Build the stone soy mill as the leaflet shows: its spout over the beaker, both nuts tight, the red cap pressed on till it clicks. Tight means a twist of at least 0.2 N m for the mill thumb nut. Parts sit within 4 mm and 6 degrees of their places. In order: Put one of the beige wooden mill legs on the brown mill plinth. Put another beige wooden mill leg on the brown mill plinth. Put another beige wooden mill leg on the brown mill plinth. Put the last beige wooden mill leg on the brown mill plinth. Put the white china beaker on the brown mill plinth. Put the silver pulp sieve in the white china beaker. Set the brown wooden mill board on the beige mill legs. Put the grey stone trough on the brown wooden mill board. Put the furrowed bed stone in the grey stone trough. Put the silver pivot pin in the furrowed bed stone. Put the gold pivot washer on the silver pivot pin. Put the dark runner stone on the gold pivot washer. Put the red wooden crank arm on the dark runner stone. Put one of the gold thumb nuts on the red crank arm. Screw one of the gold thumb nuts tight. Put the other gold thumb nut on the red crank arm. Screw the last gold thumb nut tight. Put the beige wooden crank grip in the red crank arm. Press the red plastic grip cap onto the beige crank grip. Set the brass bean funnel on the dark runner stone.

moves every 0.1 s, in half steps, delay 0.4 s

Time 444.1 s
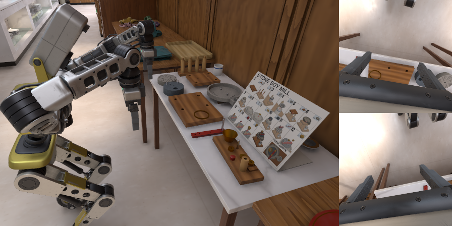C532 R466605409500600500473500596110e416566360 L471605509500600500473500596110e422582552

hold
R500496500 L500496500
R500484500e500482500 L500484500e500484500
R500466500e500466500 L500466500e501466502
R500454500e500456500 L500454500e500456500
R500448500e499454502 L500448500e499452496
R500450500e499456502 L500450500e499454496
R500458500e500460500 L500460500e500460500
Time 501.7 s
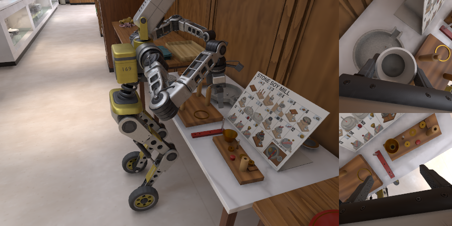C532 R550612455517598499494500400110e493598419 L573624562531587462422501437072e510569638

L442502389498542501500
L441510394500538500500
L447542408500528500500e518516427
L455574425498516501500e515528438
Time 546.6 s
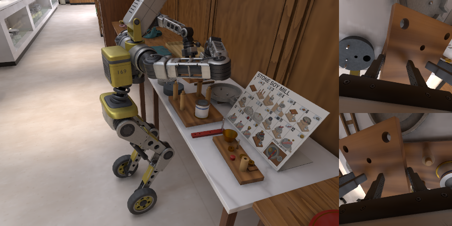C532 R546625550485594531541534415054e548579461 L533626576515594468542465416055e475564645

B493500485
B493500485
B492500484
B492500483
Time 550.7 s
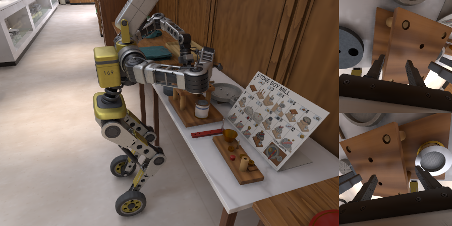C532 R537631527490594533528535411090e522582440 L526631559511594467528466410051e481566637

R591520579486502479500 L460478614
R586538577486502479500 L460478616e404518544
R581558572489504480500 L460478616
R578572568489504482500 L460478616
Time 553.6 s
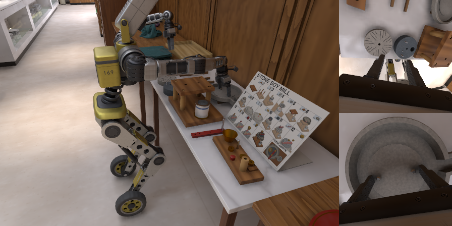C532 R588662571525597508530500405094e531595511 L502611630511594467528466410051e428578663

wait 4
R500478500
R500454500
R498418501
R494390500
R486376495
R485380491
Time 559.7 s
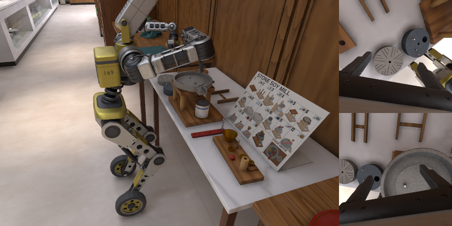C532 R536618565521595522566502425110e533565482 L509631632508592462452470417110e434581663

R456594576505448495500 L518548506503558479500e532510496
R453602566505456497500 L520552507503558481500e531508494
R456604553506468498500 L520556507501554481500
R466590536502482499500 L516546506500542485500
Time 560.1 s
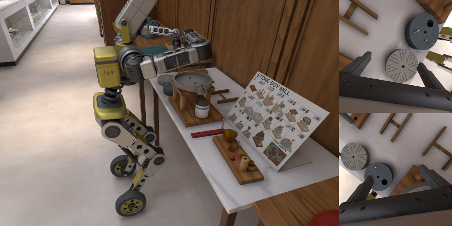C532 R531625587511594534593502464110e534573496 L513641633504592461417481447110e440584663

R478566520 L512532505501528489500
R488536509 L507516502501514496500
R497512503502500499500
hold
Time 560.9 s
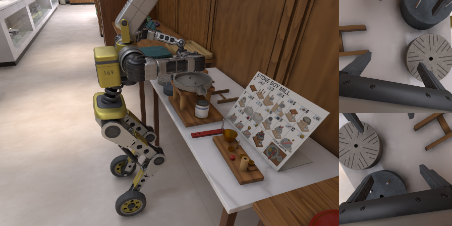C532 R519656604500592539600500499110e531592513 L519658635499592461400500501110e450589660

hold
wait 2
B498500505
B493500519
L498500501 B487500537
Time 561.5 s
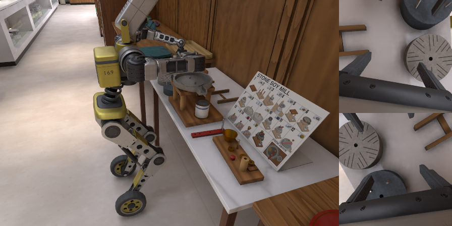C532 R519656604500592539600500500110e531592513 L519657635499592461400500501110e450589661

B483499549
R499500502 L496500501 B482499550
B485499541
R500500500 B491500524
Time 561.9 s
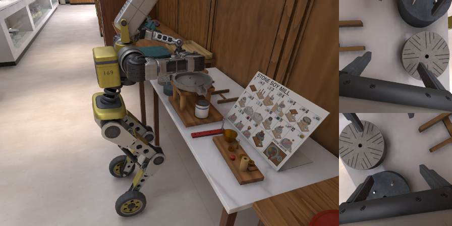C532 R515656607498592539600500503110e530592514 L514658638501592461400499497110e446589660

L504500499
R504500499
hold
L500500500
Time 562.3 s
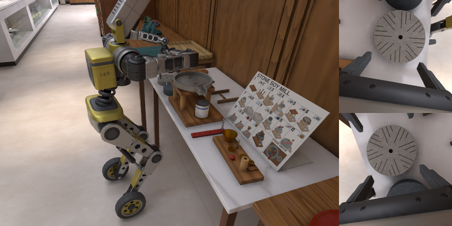C532 R497656615493592539599500517110e525592526 L491657645506592461401500483110e420589658

hold
hold
R502526499 L503520495
R504550499500502500500 L506540492500502500500
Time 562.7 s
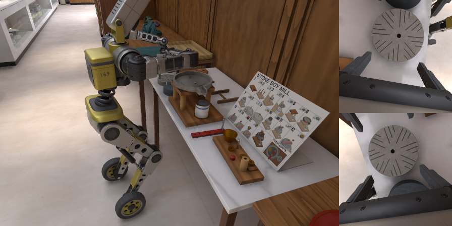C532 R497656615493592539598500517110e524592527 L491657645506592461401500483110e418589658

R502556499 L505546495
R501544502 L501542498
R499530504 L500530494
R498518509 L502516491
R498506515502500499500 L503506487498500499500
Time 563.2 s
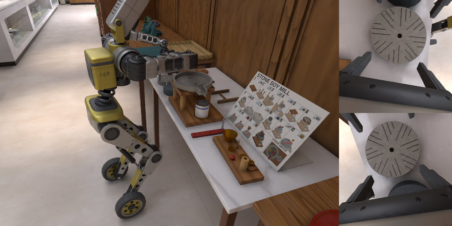C532 R497660615493592539599500517110e524595527 L492660644506592461401499483110e420591658

R496500518504500501500 L502502483496500499500
R495498520509500502500 L503500479494500500500
R494498526511500503500 L503498472489500499500
hold
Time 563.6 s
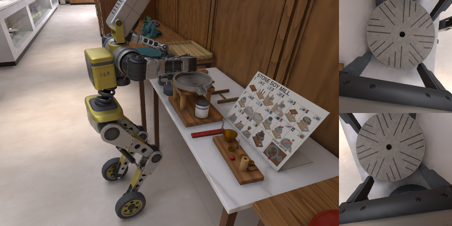C532 R497668615494592539599500517110e522599528 L492668643506592461401499484110e421594657

L504498470
hold
hold
R494486526 L505486472
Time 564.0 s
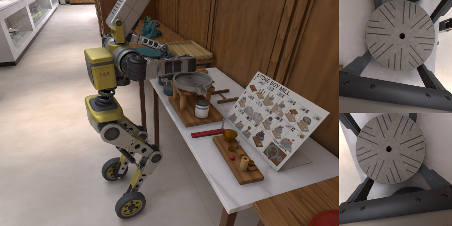C532 R497669617494591540599500517110e522600528 L492669642507591460402500483110e421594657

R494472526 L505472472
R494448524 L506452469
R493428522 L506436467
R497416519 L507426465
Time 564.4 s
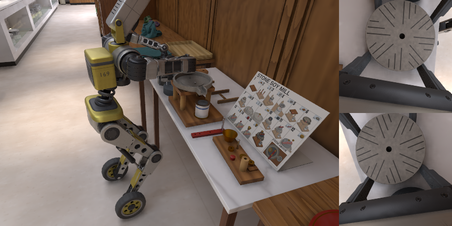C532 R497669617493591540599500517110e522600529 L492669642507591460402500482110e421594657

R498410515 L510422460
R504412501 L517426446
R510420485 L521432432e512474497
R514426476e525464454 L527438423e522472496
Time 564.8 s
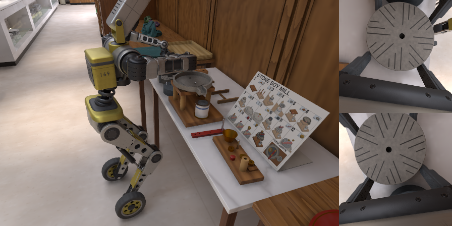C532 R497662617493592539599500517110e523596529 L492661642507592460402500482110e419591658

R517430471 L528442418
R517432469 L528444416
R517436469 L528444416
R517434469 L530444416
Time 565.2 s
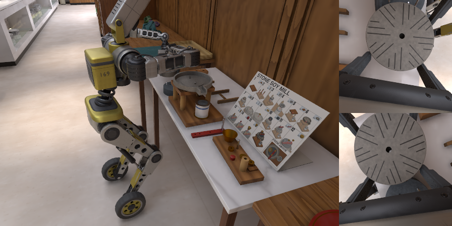C532 R499649613493592538599500517110e527589523 L494648639507591460402500482110e419586658

R517434469 L530444416
R517434469 L528442416
R517434469 L528442416491502496500
R517436469 L528444416
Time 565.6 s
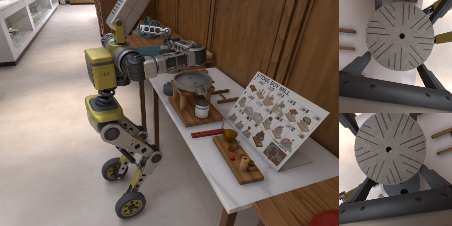C532 R504637600493592539599500517110e532582511 L500636626506592460402499483110e425581656

R516438467 L529444414e544470478
R518442464 L530450411
R519452462513500501500 L532458409
R520466458e499496432 L533472405
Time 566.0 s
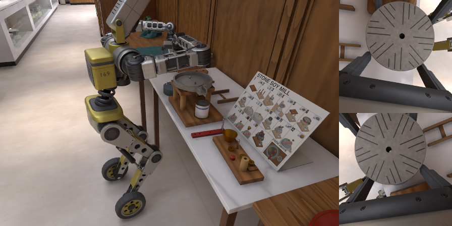C532 R509626588493592539599501516110e535577498 L505625614506592460401499483110e432577654

R521480453513500501500 L534484400489502497500
R523486453 L533490398
R523488453 L534492400
R523488453 L534490400
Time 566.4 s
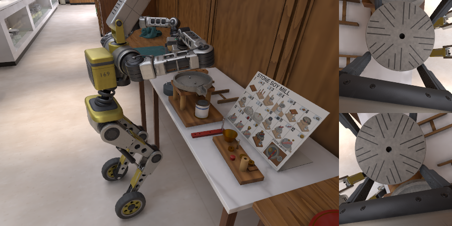C532 R514618577493592539599501516110e535575485 L510617603506592460401499483110e440571649

R522488451 L533490398491502496500
R522488451 L533490398e551490451
R523488453 L533490398
R523488453 L533490398
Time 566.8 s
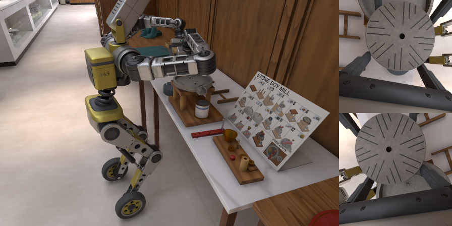C532 R521616560493592539599501515110e533576468 L517615586506592460401499484110e451569643

R521490453 L532492401
R518496460 L528496408
R513502472 L522500420
R503498495510500499500 L513496441
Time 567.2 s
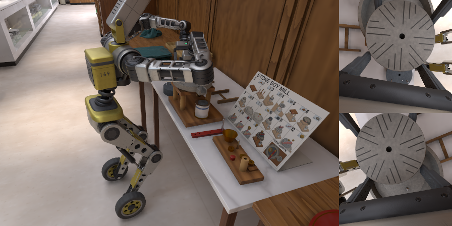C532 R528616545494592539599501515110e528580453 L524616570505592461401499484110e462567633

R495492514
R492490523
hold
R492490523511498501500
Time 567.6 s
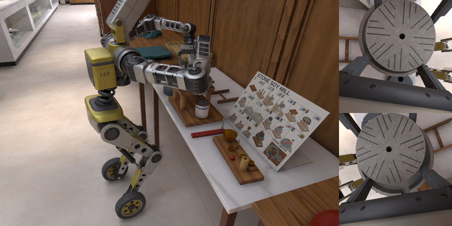C532 R534617532494592540599501515110e522583441 L530617557505592461401499485110e470567623

R492492523 L500490469
R489500521512498499500 L498498468
R487506520 L495504466490500494500
R487510520 L495508466
R489512521510498499500 L498510469
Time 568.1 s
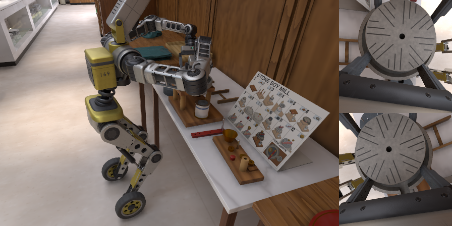C532 R534617530494592539599500514110e521584440 L530617556505592461401499485110e470567622

R492514523e500500500 L500512469
R492514523 L500512469
R492510523 L500508469
R492506523 L501506471
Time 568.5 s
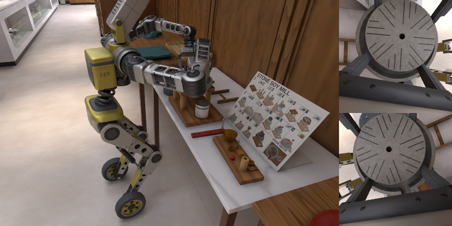C532 R533620530495591540599500514110e520585439 L530620555506592461401500485110e470568623

R492500523
hold
hold
hold
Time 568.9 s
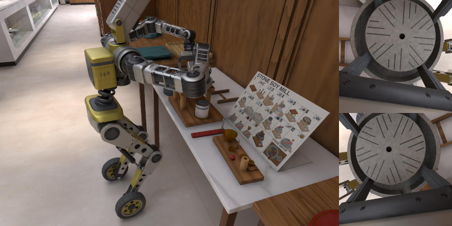C532 R533625530495592540599499514110e520585438 L530625555506592461401500485110e471570623

R494492516508498500500 L502492475
R496496507506498500500 L500496484493500498500
R499496498502498501500 L499496496496500499500
R501488489500498500500 L500492506498500501500
R503464487498500501500 L499478513500500500500
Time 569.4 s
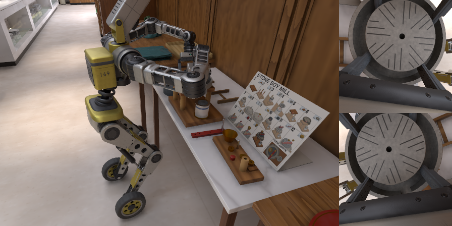C532 R533627530495592540599500514110e520586438 L529626556506592461401500485110e471571623

R507444486498500501460 L497464519502500499500
R527450462496498499460 L482448534
R550472431491498498460 L464440553e455468541
R566500412485498498460 L448458576e437476560
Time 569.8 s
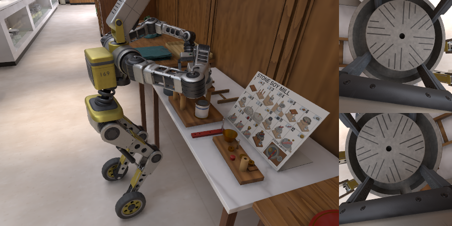C532 R534626529494592539599500515110e520585438 L529626556506592461401500485110e471571623

R571524407481496497460 L436480593e422494574
R572540405481496497500 L429492601e414504574
R570546405480496495500 L429494601e410510567
R569556407480496495500 L429494601e408514559
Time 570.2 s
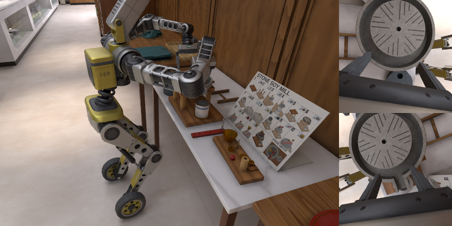C532 R540616520495593535599500516068e517584436 L525616563506592461401500485110e465566629

R568562412481498497500 L429492601e406516550
R566566412481498497500 L429492601e403520542
R566566412482496494500 L429494601e407522533
R566566412484496494500 L430494603e409520524
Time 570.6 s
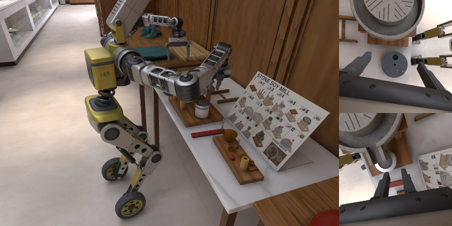C532 R553622502496597524598500518028e514586432 L513613582506592461401500485110e446566645

R563564417484498496500 L430494603
R551550433489498497500 L429494601
R537536453493498498500 L433494598
R521520476495500497500 L445494581
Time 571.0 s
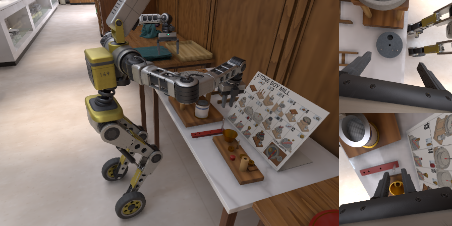C532 R570637480498600509598500521028e513588431 L495611607507592461401501485110e425570654

L461496558
L479498530
R500500500
hold
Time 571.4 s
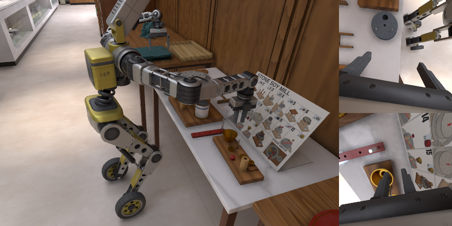C532 R580647466499600502597501522028e516590434 L482609626506592461401500485110e407576657

hold
B501500499
B504500489
B510500471
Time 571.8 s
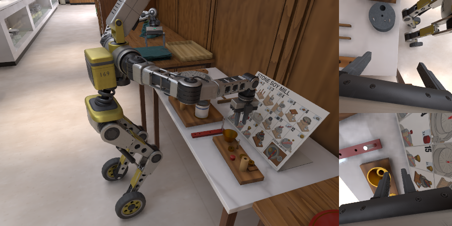C532 R581649464500600500597500522028e516590434 L475609637506592461401500485110e402578657

R501502498 B516499456
R501502496 L504502499 B518499450
B516499455
R498498501 B511500468
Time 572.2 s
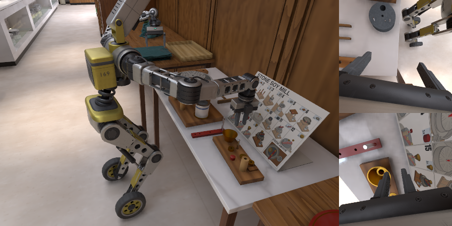C532 R581649464500600500598500522028e515590433 L475609636506592461401500485110e404578658

hold
R501498504 L497498503
hold
L500500500
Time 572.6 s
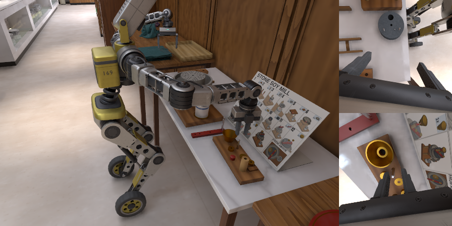C532 R577649444500600500600500507028e507590424 L498609631500592461400500500110e429578662

hold
hold
R500502500
R495518497
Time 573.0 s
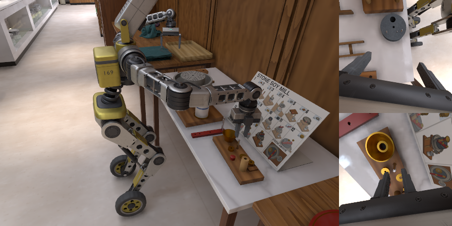C532 R576649442500600500600500505028e506590423 L501609630499592461400500502110e433578662

R493534496
R495540495500502500500
R498540499
R500532500
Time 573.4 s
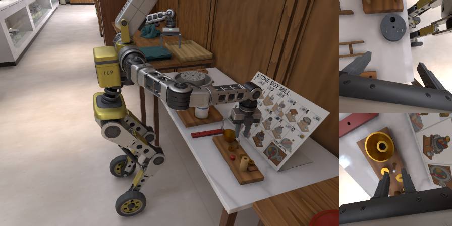C532 R576650441500600500600500505028e506590423 L501609630499592461400500502110e433578662

R500522500
R500510500
hold
hold
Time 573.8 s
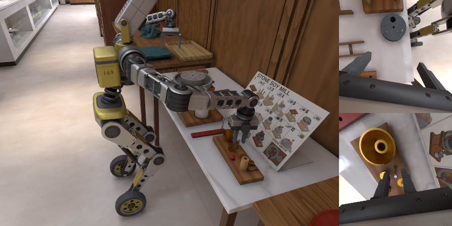C532 R575658441500600500600500504028e506592423 L501609630499592461400500502110e433578662

R500500500500500500472
hold
hold
hold
